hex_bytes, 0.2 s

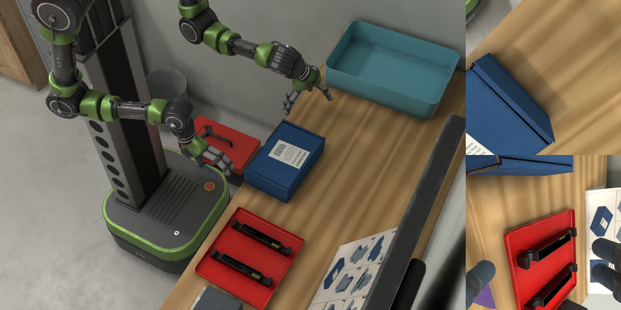R -107 1375 952, 65 63 -42, 54 -78 -33, 80, tips 0 -49 145, 12 48 147, -12 48 147. L 178 1367 1213, 10 100 2, 97 -10 22, 126, tips 0 75 146, 12 -74 146, -12 -74 147. Base. Camera 1522, -4 80 59, 100 5 0

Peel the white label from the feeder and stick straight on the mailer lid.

8008008008008008005E080080080080080080080080080087685F7F4800800800007800800800800800800800800800800800800
